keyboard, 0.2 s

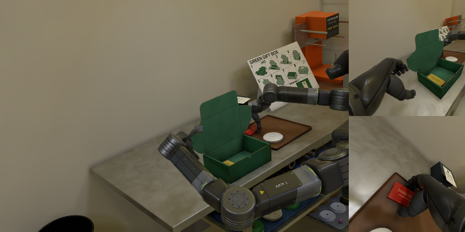R 245 891 1852, -4 100 -4, -72 0 69, 71, tips 15 4 125, 21 90 125, 4 90 125, -13 91 122, -28 93 108. L -37 722 1388, 40 81 44, 28 35 -89, 60, tips 15 -10 125, 21 -86 126, 4 -86 125, -12 -85 122, -27 -87 109. Base. Camera 914, -6 38 92, 99 14 0

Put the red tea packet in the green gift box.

R> f2 x12 thumb 0 7 0 index 0 -9 0 middle 0 -8 0 ring 0 -8 0 little 1 -8 1 L> a6 r1 s4 e1 x5 thumb 0 4 -1 index 0 2 0 middle 0 3 0
